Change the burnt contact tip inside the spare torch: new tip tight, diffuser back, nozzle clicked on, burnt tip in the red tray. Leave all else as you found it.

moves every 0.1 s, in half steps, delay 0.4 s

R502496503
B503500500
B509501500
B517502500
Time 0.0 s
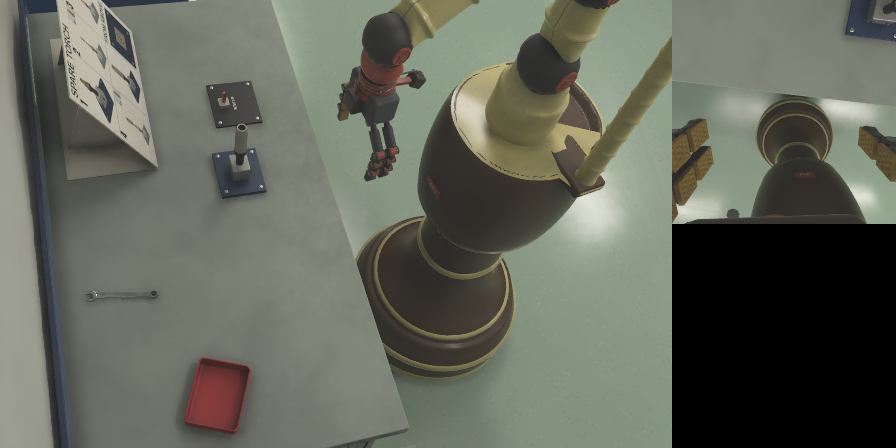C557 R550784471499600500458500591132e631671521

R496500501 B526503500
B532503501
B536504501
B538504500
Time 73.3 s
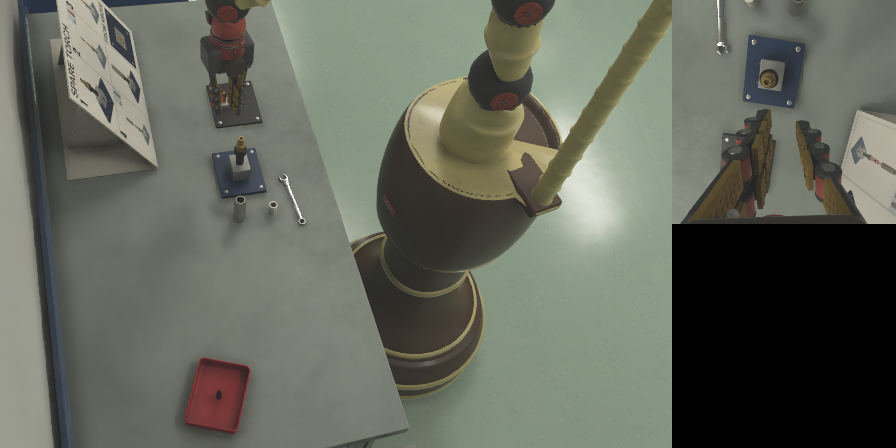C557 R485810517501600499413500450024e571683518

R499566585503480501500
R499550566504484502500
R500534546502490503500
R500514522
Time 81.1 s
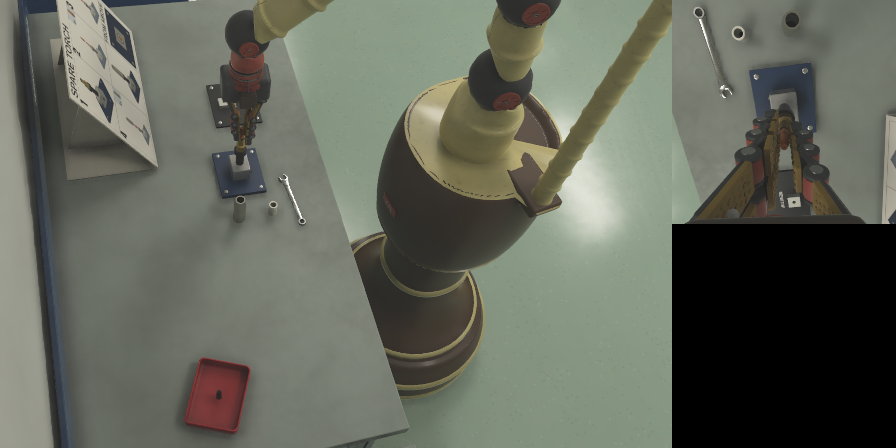C557 R494819502500600500400500503009e575683511

R498498504500622500500
R498498504500622500500
R501498504500622500500
R501498504500622500500
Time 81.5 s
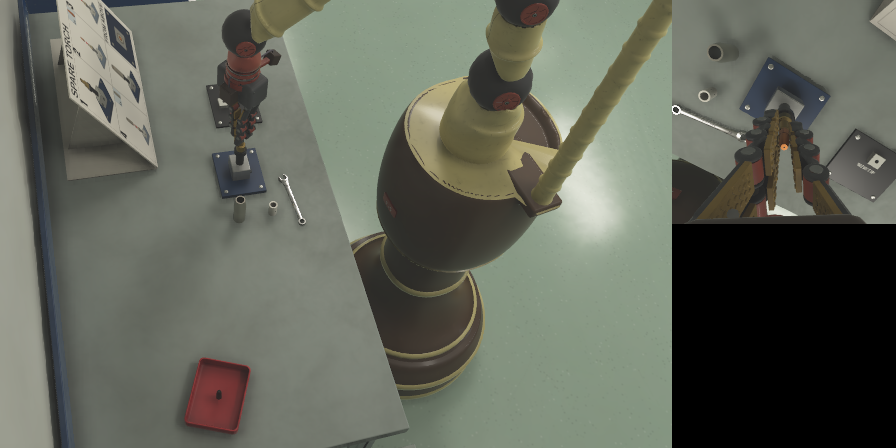C557 R493819502500600500440500580009e574683511

R503498505500624500500
R503498505503624501500
R505498504503622501500
R507498503500622500500
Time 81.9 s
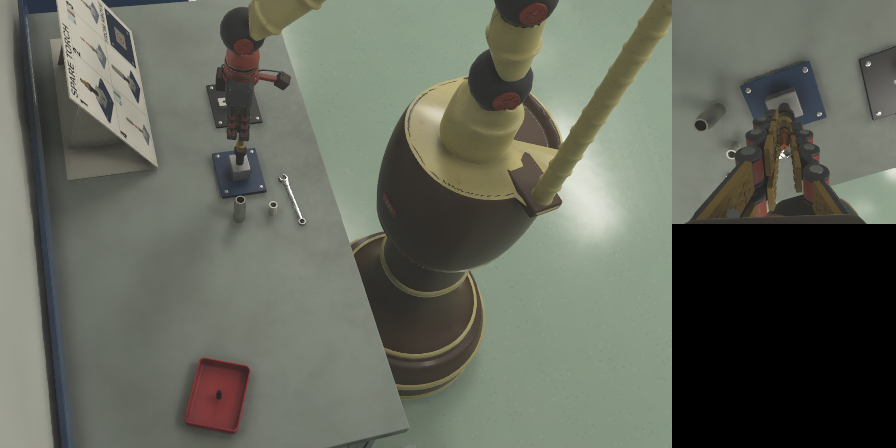C557 R493819504500600500525500597009e573683511

R507498503500622500500
R507498500501622502500
R507496500503622501500
R509496499502624499500
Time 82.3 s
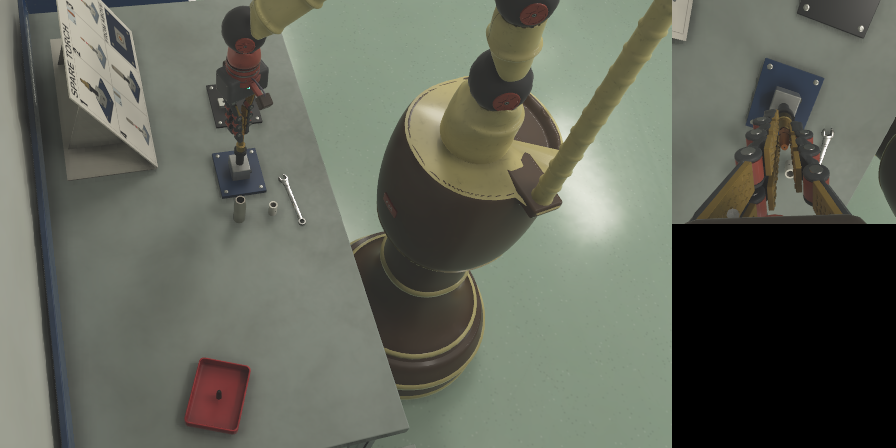C557 R494819505500600500591500541009e574683512

R508494497500622500500
R507492496500620500500
R507490496500612500500
R505490497500572500500
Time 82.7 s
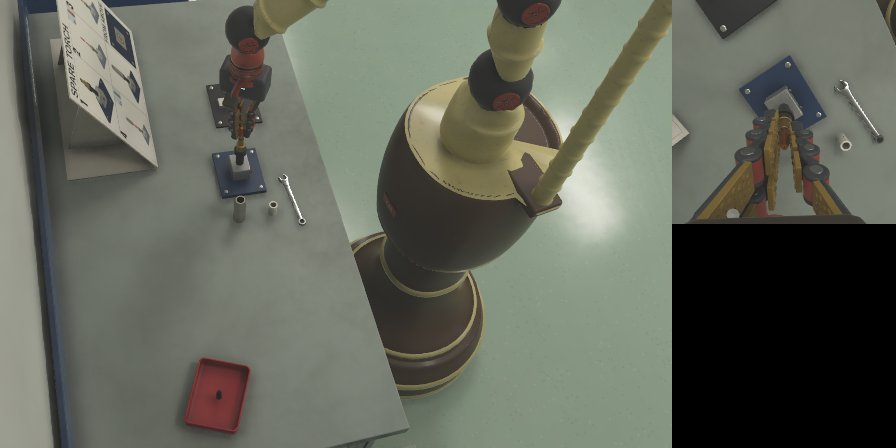C557 R495819505500600500589500454009e575682512

R504490499500528500500
hold
hold
R503490501500498500510
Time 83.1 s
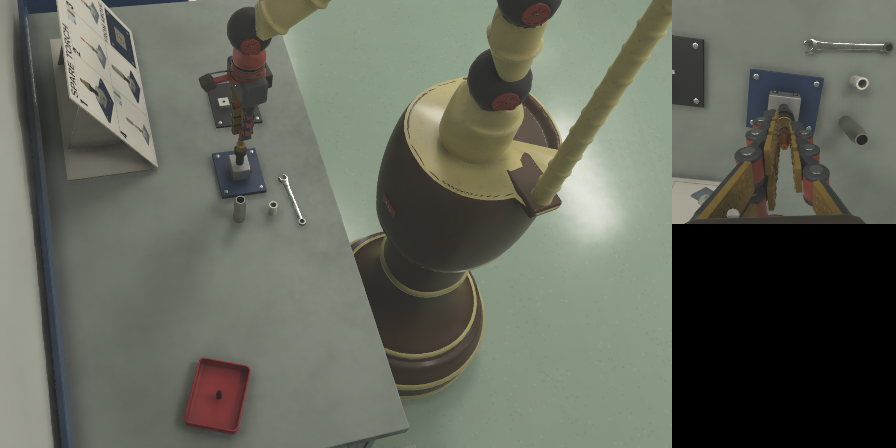C557 R496819504500600500534500406009e576682512

R503490501500498500509
hold
hold
hold
hold
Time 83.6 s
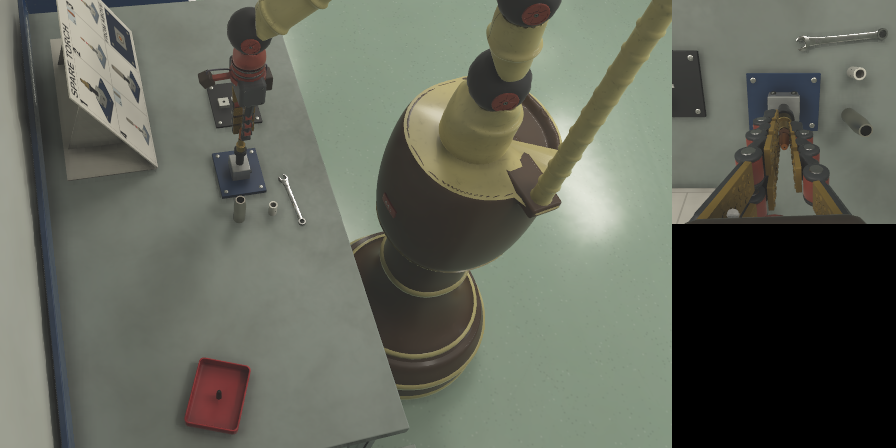C557 R496819504500600500532499405009e576682512

R500500500500492500500
R501498502500452500500
R501498504500408500500
R499498506500386500500
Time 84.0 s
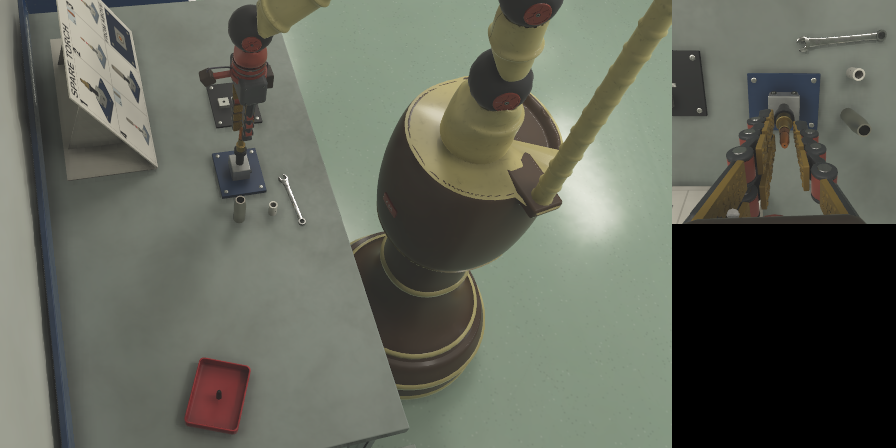C557 R496818504500600500532499405018e576682512

R496498505498380501500
R495496503498380501500
R496496501498380501500
R496496498500380500500
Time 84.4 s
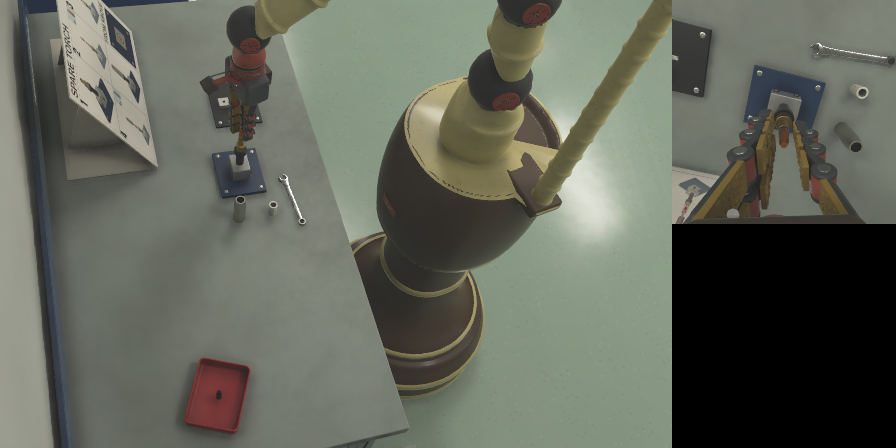C557 R495818504500600500570500429018e575682512

R496496498500380500500
R496496498498382501500
R498498497498382501500
R499498496500380500500
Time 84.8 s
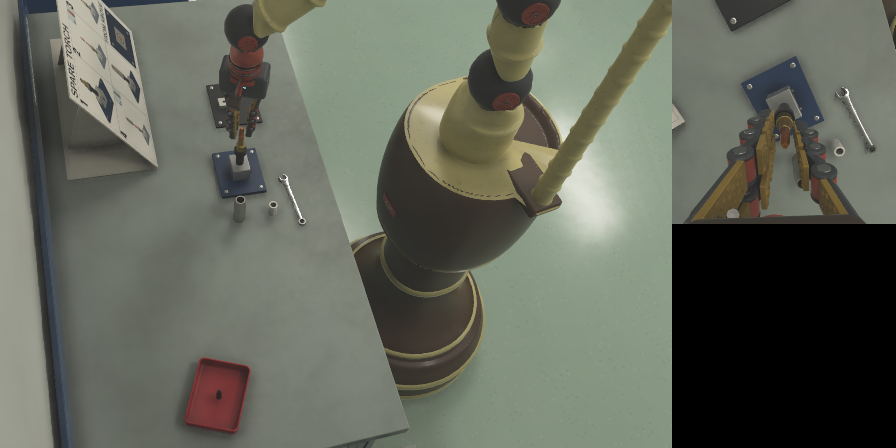C557 R494818505500600500600500509018e575682512

R501498494500380500500
R503498493500380500500
R503498493500380500500
R504496495500382500500
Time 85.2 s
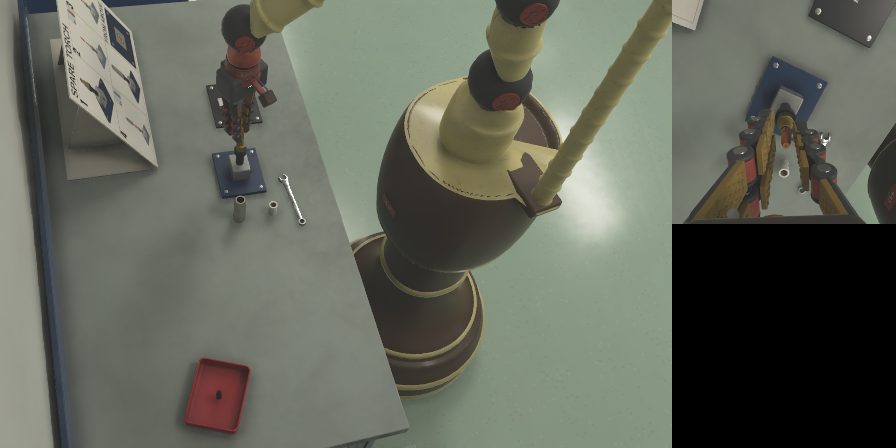C557 R493818504500600500556500583018e574683511

R506496494497382499500
R507496496497380499500
R508498497500380500500
R509498499500380500500
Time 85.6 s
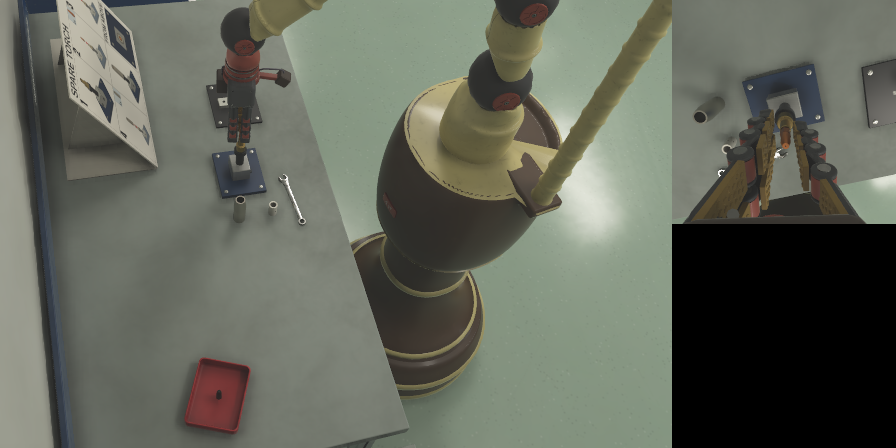C557 R493818502500600500471500596018e574683511

R509496499498380501500
R508496502498382501500
R508496502498390501482
R506496501500430500500
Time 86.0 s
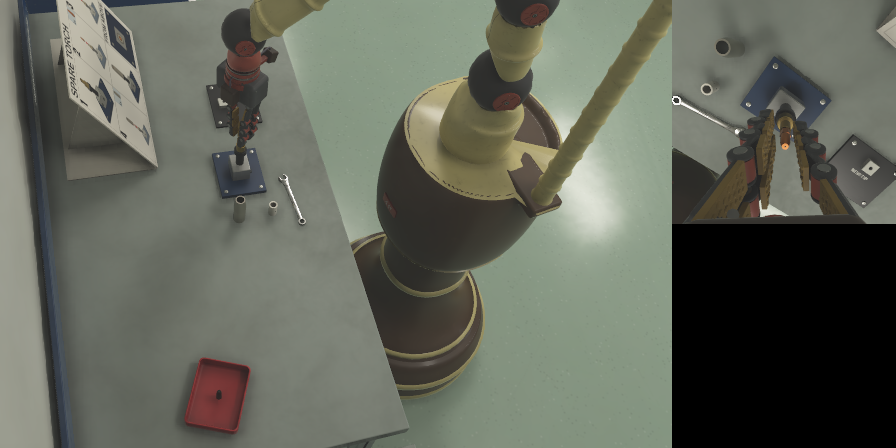C557 R494818502500600500408500538018e574683511

R503496501500474500500
hold
hold
hold
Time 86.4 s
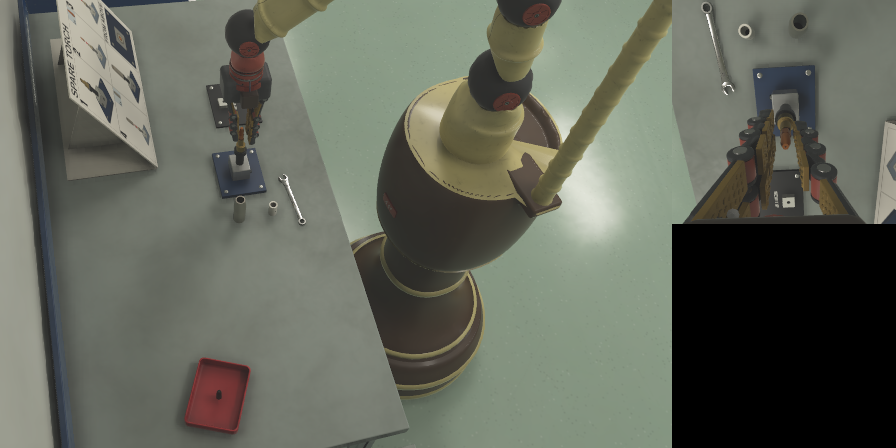C557 R495818502500600500409500459018e575682511

hold
hold
hold
hold
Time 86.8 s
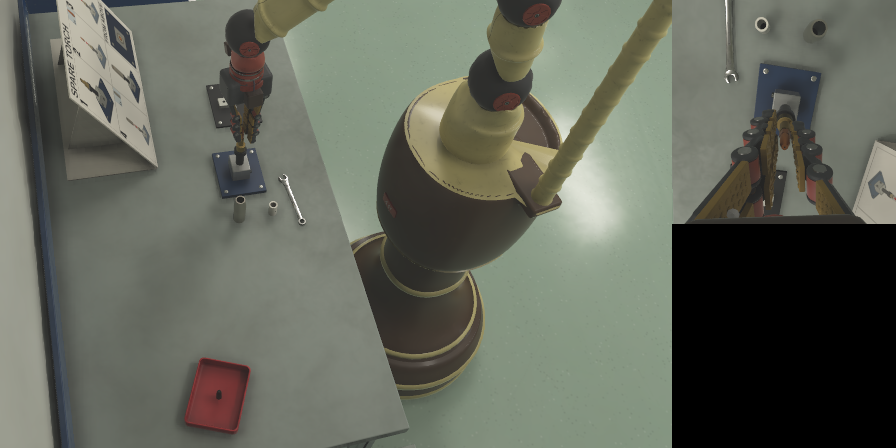C557 R495818502500600500411500455009e575682511

R503496501500508500500
R500496500500548500500
R497496499500592500500
R496496501502614499500
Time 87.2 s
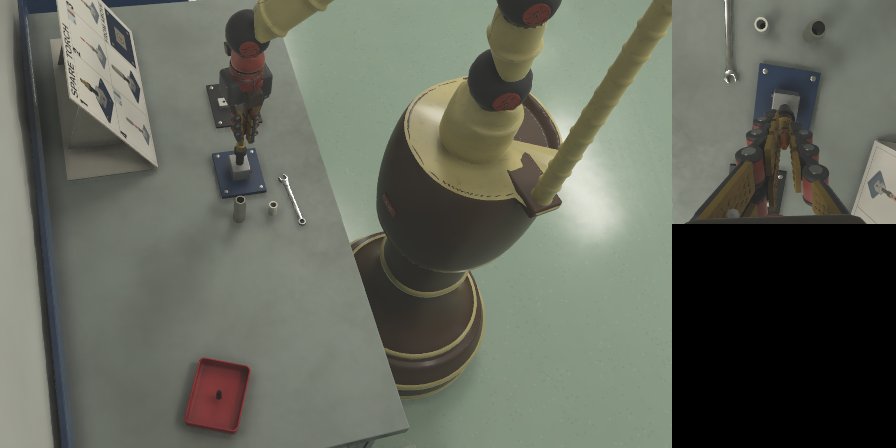C557 R495818502500600500411500455008e575682511

R497496502502620499500
R497496502503620501500
R498496504503620501500
R499496506500620500500
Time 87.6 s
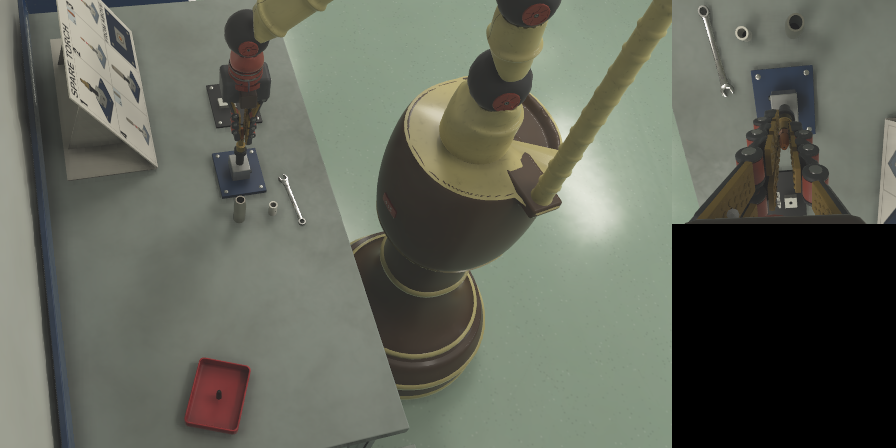C557 R494818501500600499400500498008e575683511

R501496504500620500500
R502496506500620500500
R503496505502620499500
R505496504502620499500
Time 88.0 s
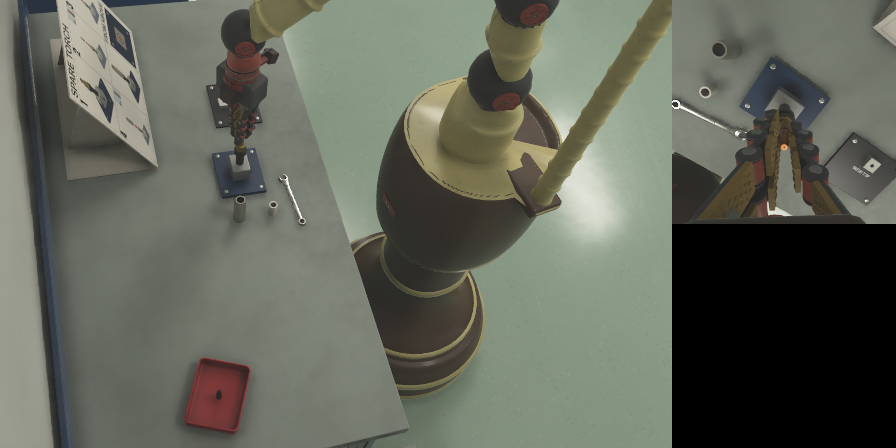C557 R493818502500600500436500577008e574683511

R505496504502618499500
R507496503500618500500
R508496502500620500500
R508496502502620499500
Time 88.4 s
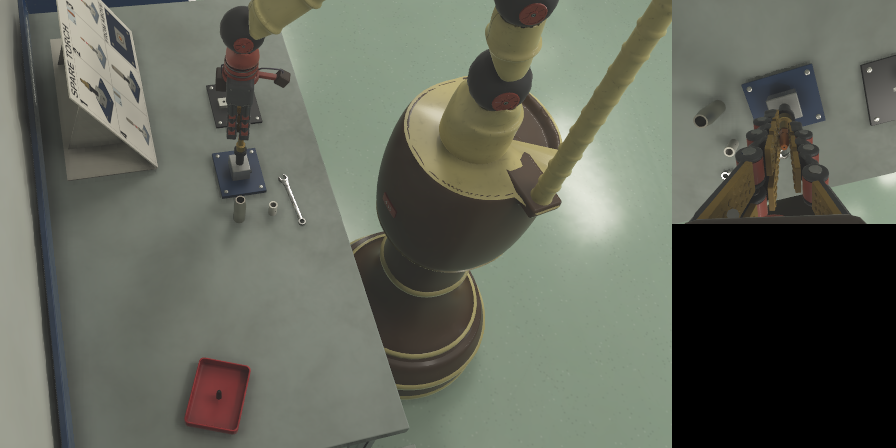C557 R492819504500600500519500598008e574683511

R509496499502620499500
R508496497502620499500
R508496497501620502500
R507496496501618502500
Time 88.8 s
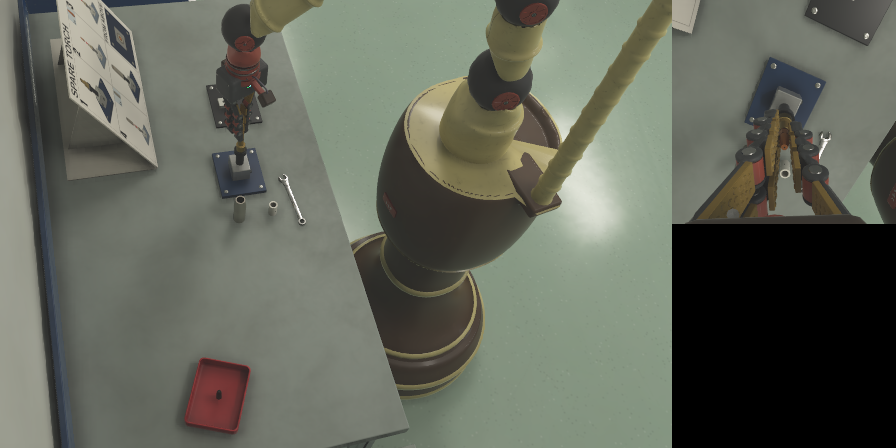C557 R493819505500600499588500548008e574683512

R507496496500618500500
R506496494500620500500
R504496492500612500510
R502496496500570500500
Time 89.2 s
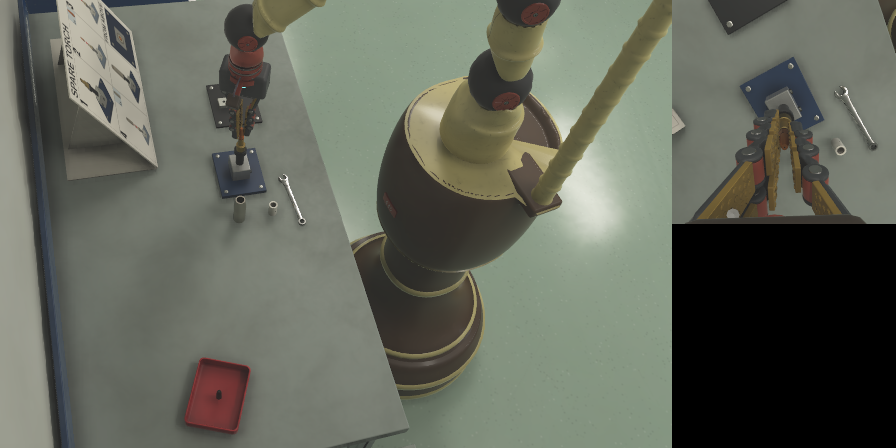C557 R495819505500600500593500462008e575682512

R501496497500526500500
hold
hold
R503498501
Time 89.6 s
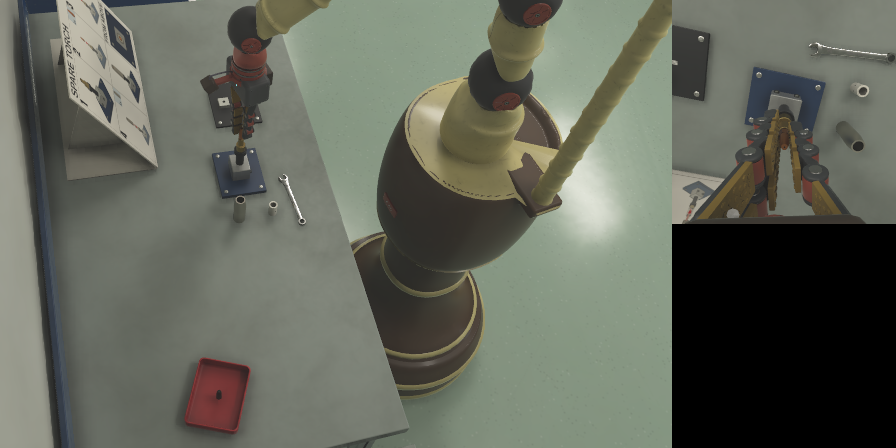C557 R496819504500600500536500407008e576682512

hold
hold
hold
R499496503500452500500
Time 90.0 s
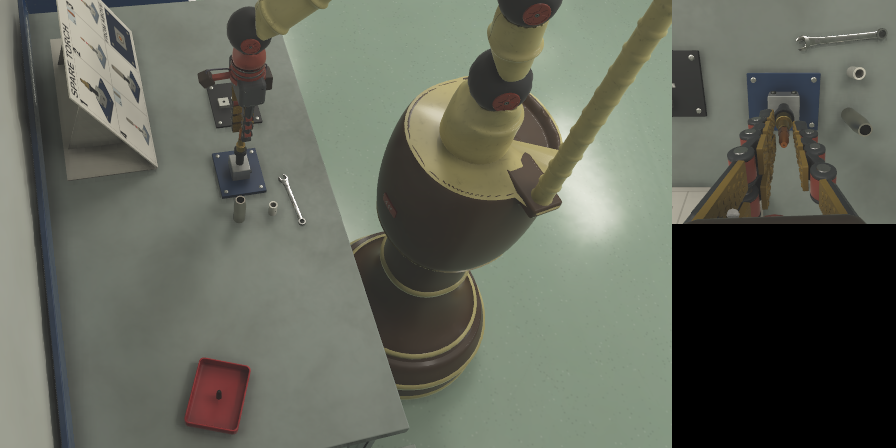C557 R496819504500600500531500405018e576682511

R499496506500402500500
R499498506498382501500
R498498504498380501500
R497496502498380501500
R494496502500380500500
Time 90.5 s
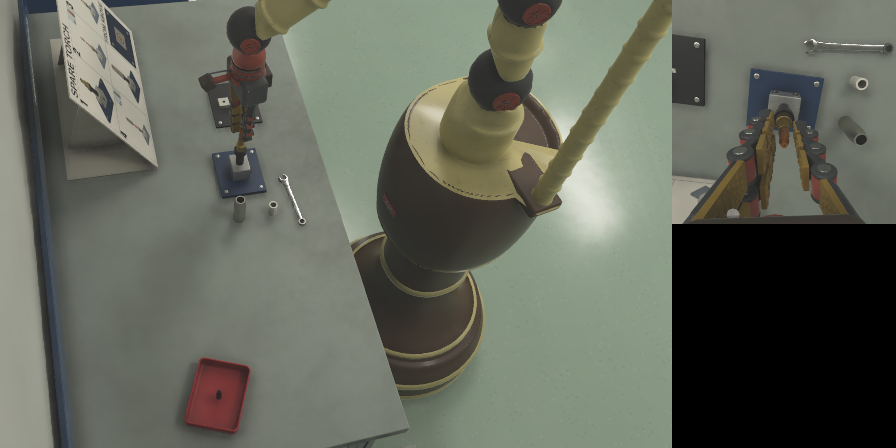C557 R495818504500600500562500421018e576682512

R494496499500380500500
R496498498500380500500
R498498497498382501500
R498498497498382501500
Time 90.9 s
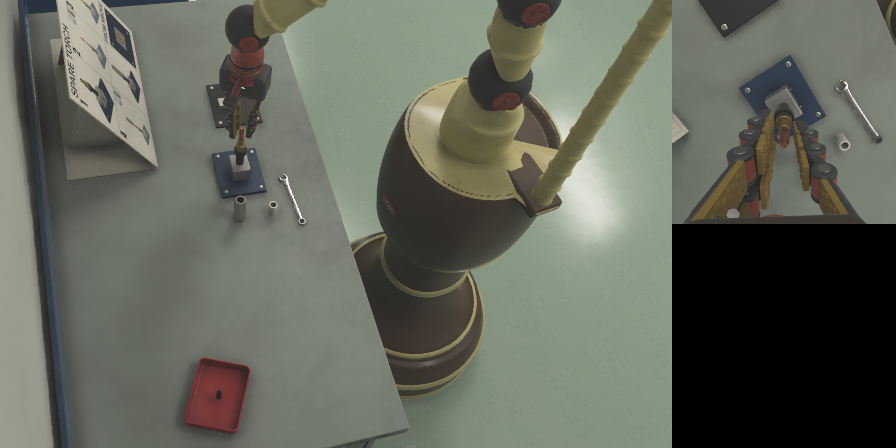C557 R494819505500600500600500498018e575682512

R499496496500380500500
R501496494500380500500
R503496493500380500500
R503498493500380500500
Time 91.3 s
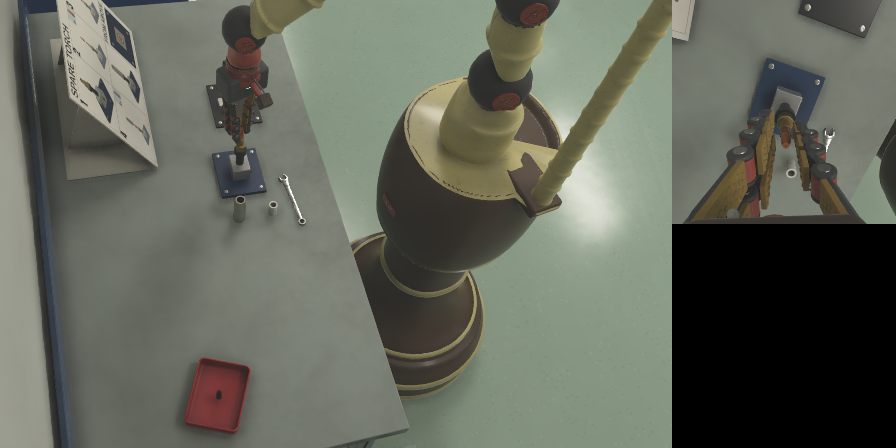C557 R493819504500600500565500576018e574683512

R503498493500380500500
R504498495499382498500
R507496496497382499500
R508496497498380501500
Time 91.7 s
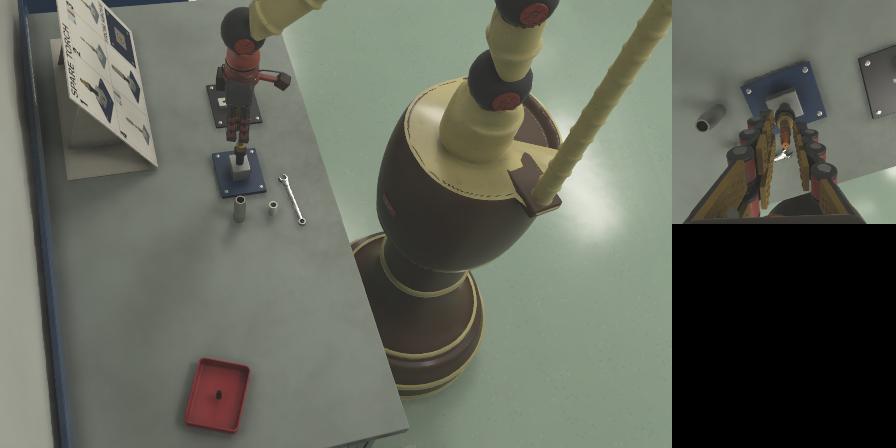C557 R493819503500600500482500598018e574683511

R509496499498380501500
R510498501500380500500
R508498502500382500500
R508496502498390501482
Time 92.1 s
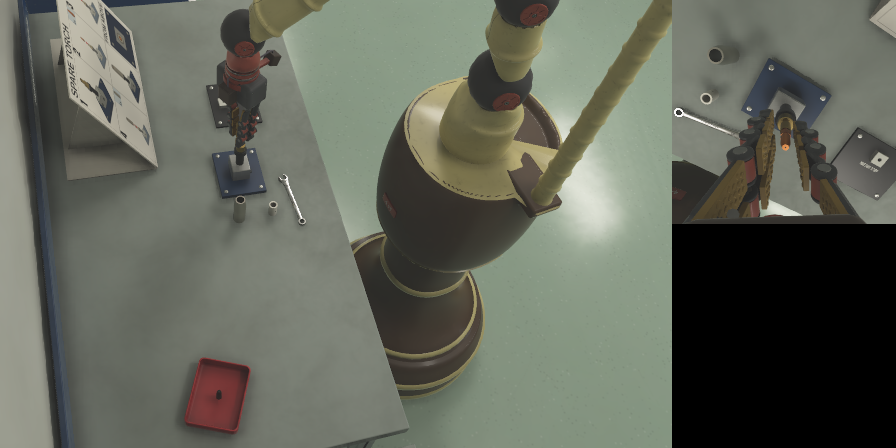C557 R494819502500600500412500548018e574683511

R506496501498430501500
R503496501500474500500
hold
hold
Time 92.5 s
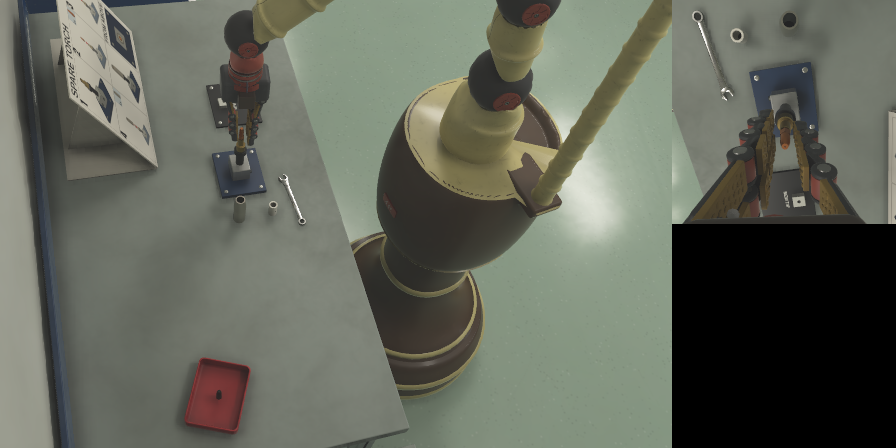C557 R495819502500600500406500465018e575682511

R503496501500500500500
hold
hold
R503496501500508500500
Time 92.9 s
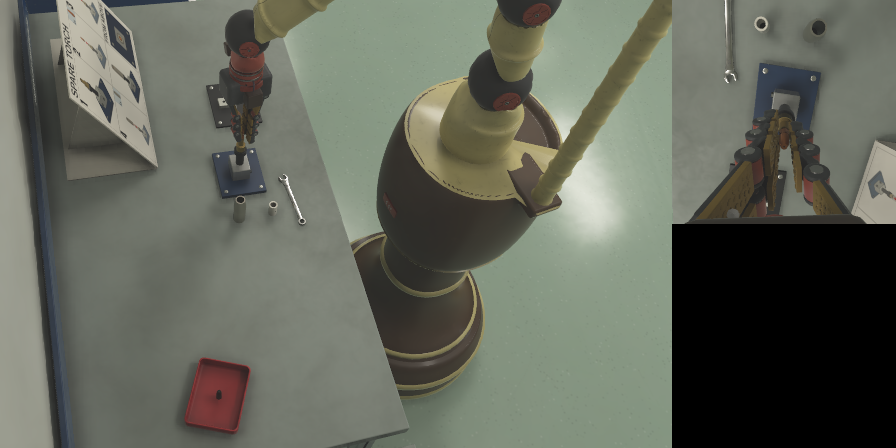C557 R495819502500600500411500455009e575682511

R500496500500548500500
R497496499500594500500
R497496499500616500500
R496496501502618499500
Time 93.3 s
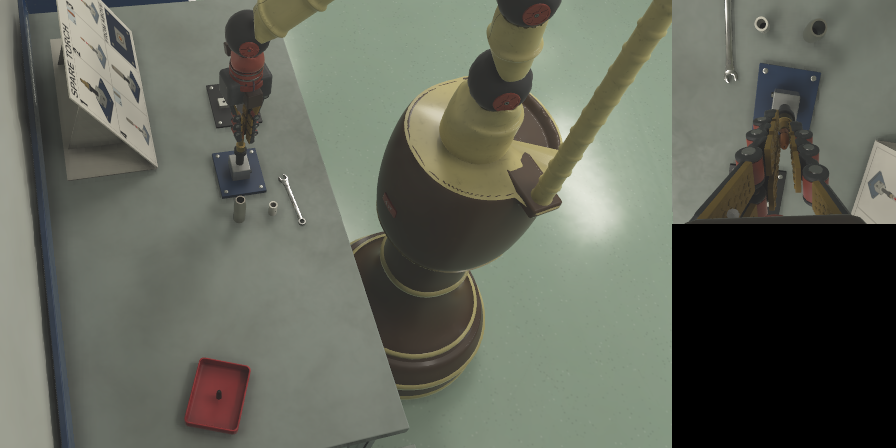C557 R495819502500600500410500456008e575682511

R497496502502618499500
R498496504503620501500
R498496504501620502500
R501496504500620500500
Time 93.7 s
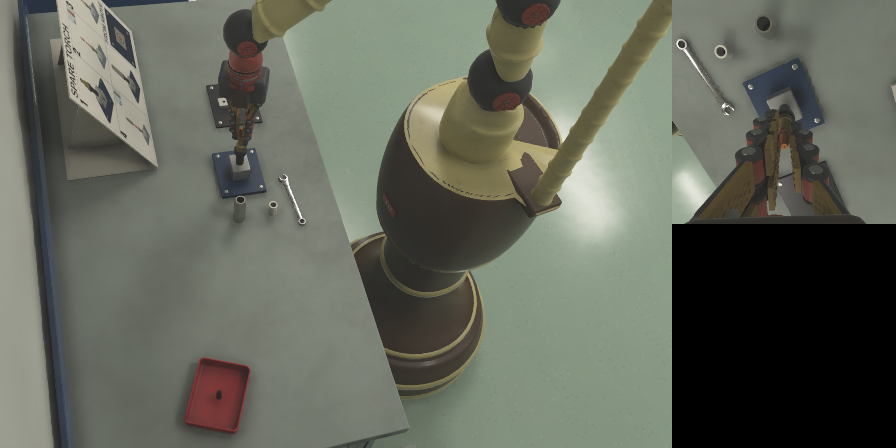C557 R494819502500600500405501531008e574683511

R502496506500620500500
R503496505502620499500
R503496505502620499500
R505496504500620500500
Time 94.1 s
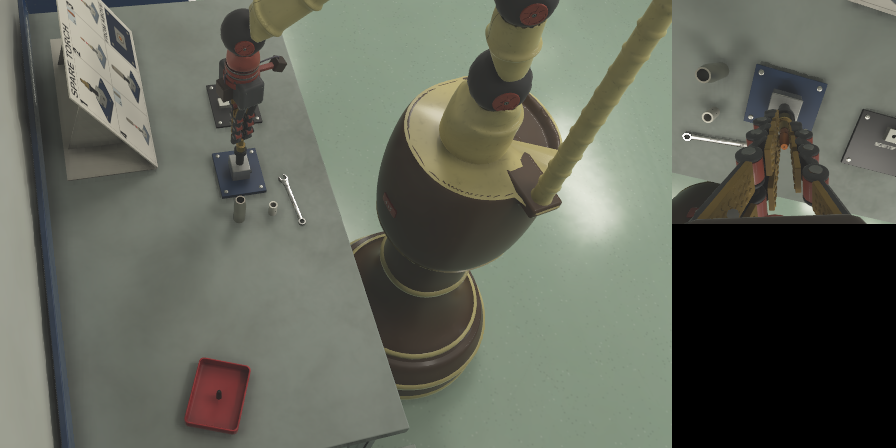C557 R493819503500600500464500593008e574683511

R507496503500618500500
R507496503502618499500
R508496502502620499500
R507496500502620499500
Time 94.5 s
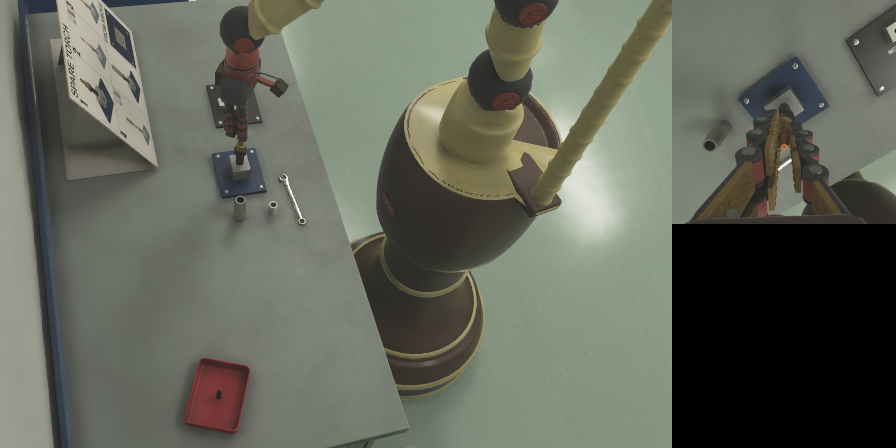C557 R493819504500600500550500587008e574683512

R509496499501620502500
R508496497501620502500
R507496496500620500500
R507496496500618500500
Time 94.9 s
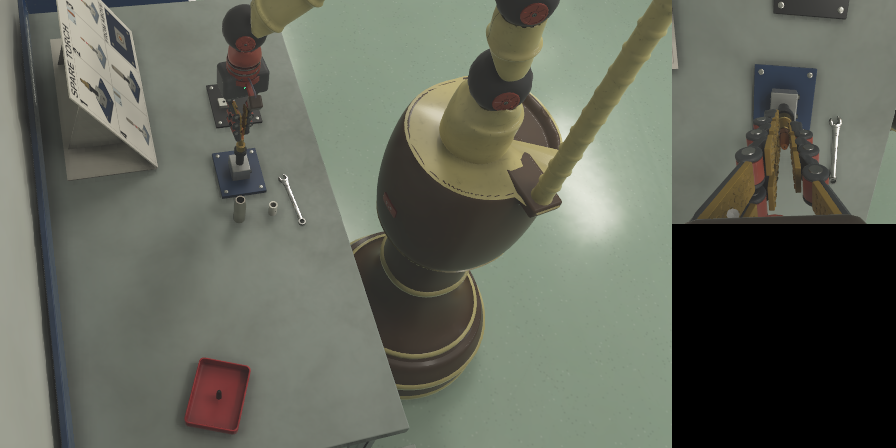C557 R494819505501600500599499517008e574683512

R506496494502618499500
R504496495502612499510
R502496496500570500500
R502496499498526501500
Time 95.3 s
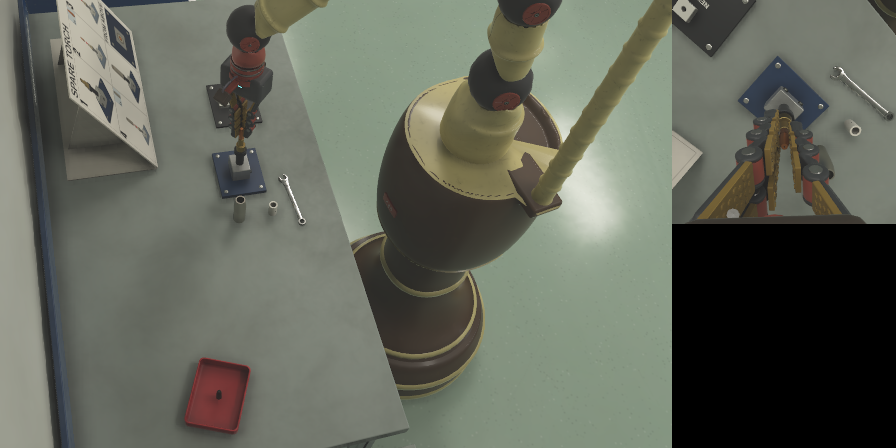C557 R496819505500600500576500434008e576682512

hold
R503498501
hold
R503498501500492500500
